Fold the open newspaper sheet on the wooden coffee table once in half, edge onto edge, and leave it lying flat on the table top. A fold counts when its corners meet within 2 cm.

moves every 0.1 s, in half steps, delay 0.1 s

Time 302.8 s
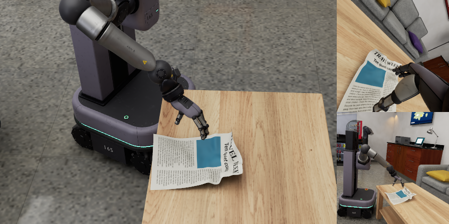C542 R500793554499600495588499452081t512489603i518588605m503590605r490590602e423707589

R481500491498486500500e490498505
Re494500502
hold
hold
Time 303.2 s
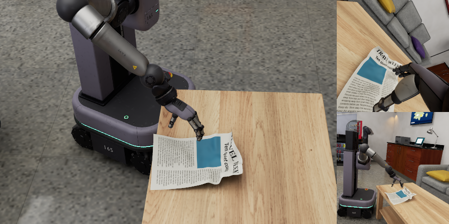C542 R497793552499600494590498457081t512489603i518588605m503590605r490590602e421706589

hold
hold
R516498497500508500500t500508502i500495501m500492500r500491500
R535500492500516500500t500511502i500495501m500489500r500489500
R559502487500528500500t500508501i500496500m500495500r500494500e598470504
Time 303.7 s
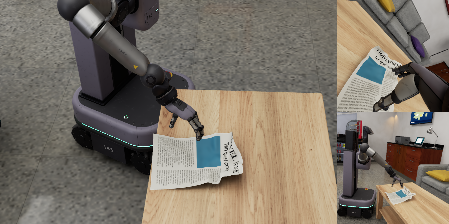C542 R499793551499600494589498454075t513495605i517582606m503583605r490583602e425704589

R579504485500538500500t500504500i500500499m500496500r500496500
R587506483500546500500t500502500i500502499
R587508481500550500500t500501500i500503499
R581510481498552498500i500504498
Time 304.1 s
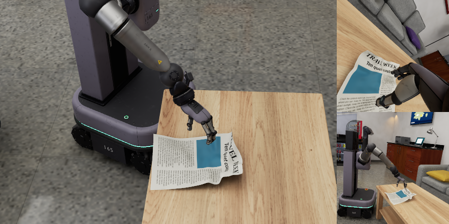C542 R512795549497600495576499435067t513500605i517579607m503579605r490579602e441704588

R577512483498552498500
R569516486498550498500t500502500i500507498m500499500
R563520488500550500500t500503500i500506499
R555524489500550500500t500500499i501503499
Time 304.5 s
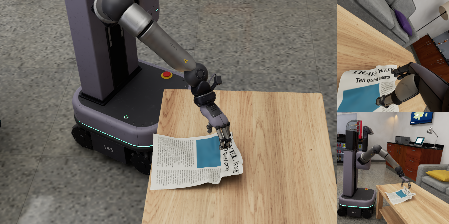C542 R523797546496600495554499416066t513502605i517582606m503579605r490579602e457708589

R547528491500552500500t500498500
R540530494498552500500t500498500i500498499
R532532494498550500500i500497499
R524534495498550500500
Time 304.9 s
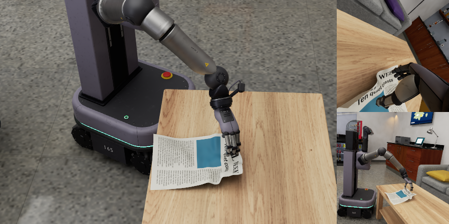C542 R530802544494600497527499404067t513500605i518581605m503578605r490579602e470713591

R518536497500548498500t500503500i500501500
R512532499500542500500t500500499i500499500
R506526500500532500500t500499500
R504516502500520500500
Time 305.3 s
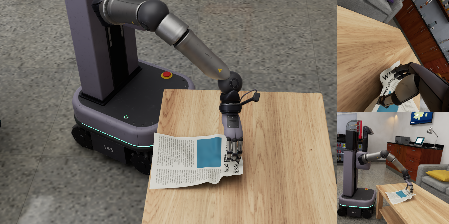C542 R533808544494600499503499400066t513501604i518579605m503578605r490579602e478720593

R500508502t500499500e504514498
hold
hold
hold
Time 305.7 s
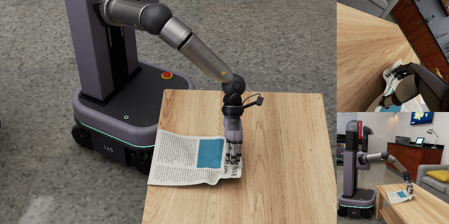C542 R533809544494600499499499400066t513500604i518579605m503578605r490579602e479722593

hold
hold
R500500502m500501500
R500512500498500500500t500492500i500508500m500509500r500509500
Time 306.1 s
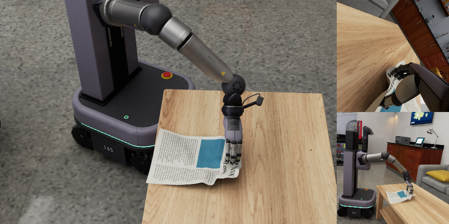C542 R533809544494600499499499400066t513500604i518579605m503578605r490579602e479722593

R502528500t500490499i500510499m500511500r500511500
R502540500i500508499
R500542500
R500536500
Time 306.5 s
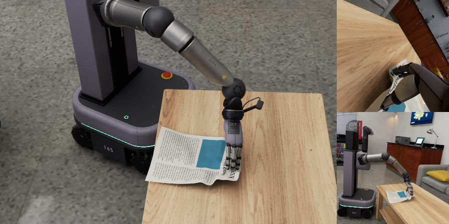C542 R533815544494600498499498400081t513490603i518588605m503589605r490590602e481726593

R500528500
R500518502
R500510502
hold
